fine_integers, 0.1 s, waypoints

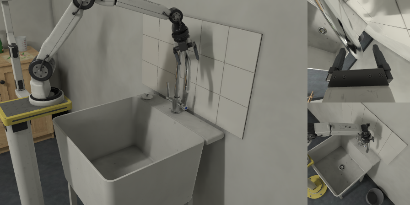R 623 -281 633, 31 -17 -94, 67 -66 34, 68. Camera -212 -1143 1004, 55 71 -43, 80 -60 3
62333,-28109,63290,26111,11160,3215,6800

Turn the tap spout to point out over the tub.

62314,-28109,63219,26107,11162,3217,2800
